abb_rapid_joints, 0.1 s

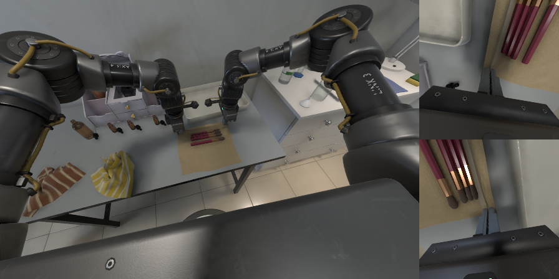R joints 102 20 -119 97 -62 3 73, 560 -173 39, 10 1 -99, 99 5 10, 2. L joints 99 3 -114 87 -66 5 87, 549 44 39, 9 0 -100, -99 -5 -9, 2. Torso joints 622. Base. Head -11 55. Camera 121 -13 557, 56 -11 -82, -19 -98 0
T_ROB_R: MoveAbsJ [102.1,20.2,-119.2,96.7,-61.9,2.9,72.8], vmax, fine, tool0;
T_ROB_R: g_MoveTo 1.6;
T_ROB_L: MoveAbsJ [99.3,2.8,-114.0,86.9,-66.5,5.2,87.3], vmax, fine, tool0;
T_ROB_L: g_MoveTo 1.8;
Set_torso [622.3];
Set_base [0.0,0.0,0.0];
Set_head [-10.8,55.4];

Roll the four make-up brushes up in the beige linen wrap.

T_ROB_R: MoveAbsJ [103.4,21.7,-118.7,102.4,-62.3,-1.3,76.3], vmax, fine, tool0;
T_ROB_R: g_MoveTo 0.0;
T_ROB_L: MoveAbsJ [100.6,3.4,-113.3,92.4,-67.2,1.2,91.7], vmax, fine, tool0;
T_ROB_L: g_MoveTo 0.0;
